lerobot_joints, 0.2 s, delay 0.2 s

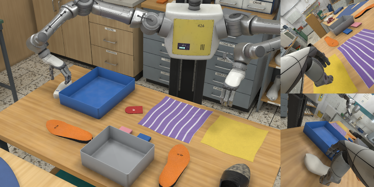R joints 45 109 -72 75 152 -83 -111, 355 -704 74, 0 0 -100, 22 97 -1, 75, tips 11 5 134, 25 97 135, 6 97 135, -11 97 131. L joints 89 70 -80 112 -102 55 -138, 584 148 144, 0 1 -100, -90 44 0, 36, tips 14 -25 134, 25 -76 135, 6 -77 135, -11 -78 131. Torso joints 663. Base. Camera 1933 -122 1051, -83 -8 -55, -9 100 0
{"right_j1.pos": 45.2, "right_j2.pos": 109.4, "right_j3.pos": -71.6, "right_j4.pos": 74.6, "right_j5.pos": 152.2, "right_j6.pos": -82.7, "right_j7.pos": -111.0, "right_grip.pos": 73, "right_thumb_x.pos": 11.2, "right_thumb_y.pos": 5.1, "right_thumb_z.pos": 133.7, "right_index_x.pos": 24.8, "right_index_y.pos": 96.6, "right_index_z.pos": 135.2, "right_middle_x.pos": 6.4, "right_middle_y.pos": 96.9, "right_middle_z.pos": 135.3, "right_ring_x.pos": -11.3, "right_ring_y.pos": 97.5, "right_ring_z.pos": 131.3, "left_j1.pos": 89.5, "left_j2.pos": 70.2, "left_j3.pos": -79.6, "left_j4.pos": 111.7, "left_j5.pos": -102.1, "left_j6.pos": 54.8, "left_j7.pos": -138.1, "left_grip.pos": 35, "left_thumb_x.pos": 14.3, "left_thumb_y.pos": -24.6, "left_thumb_z.pos": 133.8, "left_index_x.pos": 24.8, "left_index_y.pos": -76.4, "left_index_z.pos": 135.3, "left_middle_x.pos": 6.3, "left_middle_y.pos": -77.0, "left_middle_z.pos": 135.1, "left_ring_x.pos": -11.2, "left_ring_y.pos": -77.5, "left_ring_z.pos": 131.3, "t1.pos": 663.4, "forward.pos": 0.0, "left.pos": 0.0, "turn_left.pos": 0.0}

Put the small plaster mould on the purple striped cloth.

{"right_j1.pos": 42.2, "right_j2.pos": 107.1, "right_j3.pos": -73.4, "right_j4.pos": 74.4, "right_j5.pos": 153.9, "right_j6.pos": -77.8, "right_j7.pos": -113.8, "right_grip.pos": 73, "right_thumb_x.pos": 10.9, "right_thumb_y.pos": 4.8, "right_thumb_z.pos": 133.5, "right_index_x.pos": 24.8, "right_index_y.pos": 97.0, "right_index_z.pos": 135.8, "right_middle_x.pos": 6.5, "right_middle_y.pos": 96.7, "right_middle_z.pos": 135.3, "right_ring_x.pos": -11.3, "right_ring_y.pos": 97.3, "right_ring_z.pos": 131.3, "left_j1.pos": 89.5, "left_j2.pos": 70.2, "left_j3.pos": -79.6, "left_j4.pos": 111.7, "left_j5.pos": -102.1, "left_j6.pos": 54.8, "left_j7.pos": -138.1, "left_grip.pos": 35, "left_thumb_x.pos": 14.1, "left_thumb_y.pos": -24.4, "left_thumb_z.pos": 133.8, "left_index_x.pos": 24.7, "left_index_y.pos": -76.4, "left_index_z.pos": 135.0, "left_middle_x.pos": 6.3, "left_middle_y.pos": -76.6, "left_middle_z.pos": 135.2, "left_ring_x.pos": -11.2, "left_ring_y.pos": -77.5, "left_ring_z.pos": 131.4, "t1.pos": 663.4, "forward.pos": 0.0, "left.pos": 0.0, "turn_left.pos": 0.0}
